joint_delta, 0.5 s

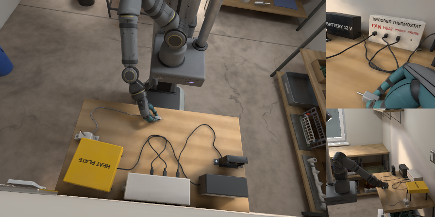R joints 94 40 65 131 40 20 -62, 423 -48 11, 2 61 -80, 100 -3 0, 3, tips 15 26 105, 14 47 105, 6 36 60. Torso joints 497. Base. Camera 754 -69 751, -46 6 -89, -8 99 11

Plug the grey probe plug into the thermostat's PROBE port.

R541468558522545466528497t499515495i502487495m500500497 B500500500
